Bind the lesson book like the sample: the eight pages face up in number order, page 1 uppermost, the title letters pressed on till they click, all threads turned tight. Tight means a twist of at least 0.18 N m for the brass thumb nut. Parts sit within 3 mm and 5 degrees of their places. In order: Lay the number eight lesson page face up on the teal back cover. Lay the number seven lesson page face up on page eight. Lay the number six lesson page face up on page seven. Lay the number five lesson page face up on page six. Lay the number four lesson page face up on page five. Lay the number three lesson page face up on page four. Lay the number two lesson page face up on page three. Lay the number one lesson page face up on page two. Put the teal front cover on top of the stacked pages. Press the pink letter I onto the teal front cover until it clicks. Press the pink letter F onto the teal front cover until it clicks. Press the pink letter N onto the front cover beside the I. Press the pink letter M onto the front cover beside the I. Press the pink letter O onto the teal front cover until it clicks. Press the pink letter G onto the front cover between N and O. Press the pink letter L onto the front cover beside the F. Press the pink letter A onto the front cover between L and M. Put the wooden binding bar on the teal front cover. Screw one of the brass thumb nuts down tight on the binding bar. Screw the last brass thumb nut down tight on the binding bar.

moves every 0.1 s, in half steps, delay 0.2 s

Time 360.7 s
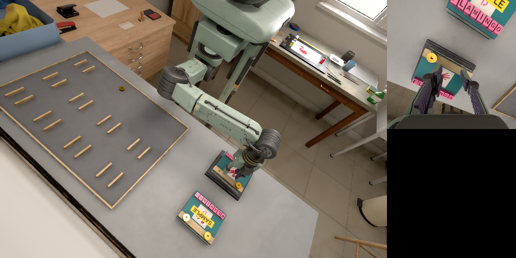C553 R581667323500600500401500511040e509614377

R409504576502478501500e415508574
R409504576502478501500e416512581
R410504574502480501500e424516583
R413504573502480501500e429520587
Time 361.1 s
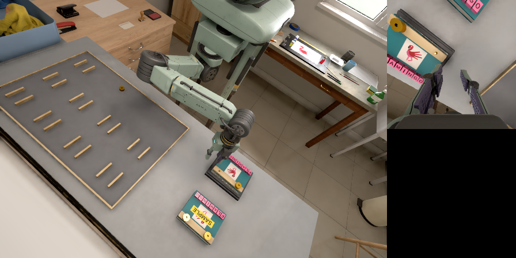C553 R563667339500600499400500496040e490615393

R412504575502478501500e433526593
R412504575502478501500e440528598
R409504576502480501500e447534602
R412504575502480501500e452532610
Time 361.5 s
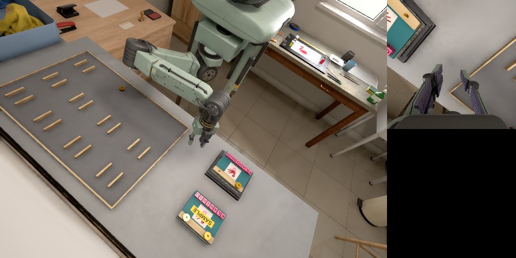C553 R545668355500600499402500481040e476620413

R412504575502480501503e462524620
R410504574502480501500e475508631
R410502574502478501500e485504637
R410502574502478501500e500496638
